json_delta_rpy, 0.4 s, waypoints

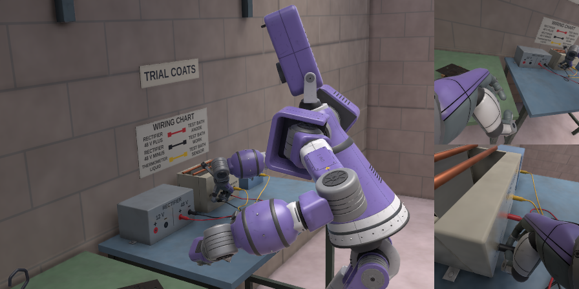R 546 -363 39, 44 2 -90, -31 -93 -17, 0, tips 15 37 105, 18 59 107, 6 45 63, -10 44 56. L 246 394 179, -12 -70 -71, -99 17 0, 13, tips 18 -27 106, 18 -66 108, 6 -44 74, -10 -40 66. Base. Camera -219 1538 784, 36 -91 -23, -93 -35 -5

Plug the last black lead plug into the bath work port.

{"right": {"position": {"x": 10.4, "y": -1.0, "z": 2.1}, "rotation": {"roll": -0.1, "pitch": 0.3, "yaw": -3.2}, "thumb": {"thumb_x": 5.4, "thumb_y": 17.7, "thumb_z": -10.8}, "index": {"index_x": 4.2, "index_y": -18.1, "index_z": -11.9}, "middle": {"middle_x": 0.0, "middle_y": 0.0, "middle_z": 0.1}, "ring": {"ring_x": 0.0, "ring_y": 0.0, "ring_z": 0.1}}, "left": {"position": {"x": 0.9, "y": -0.1, "z": -0.2}, "rotation": {"roll": 0.0, "pitch": 0.1, "yaw": 0.0}, "thumb": {"thumb_x": -0.7, "thumb_y": -0.2, "thumb_z": -0.7}, "index": {"index_x": 0.0, "index_y": 0.1, "index_z": 0.0}, "middle": {"middle_x": -0.1, "middle_y": 0.0, "middle_z": -0.1}, "ring": {"ring_x": 0.0, "ring_y": -0.4, "ring_z": -0.3}}, "base": {"forward": -0.1, "left": -0.1, "turn_left": 0.0}}
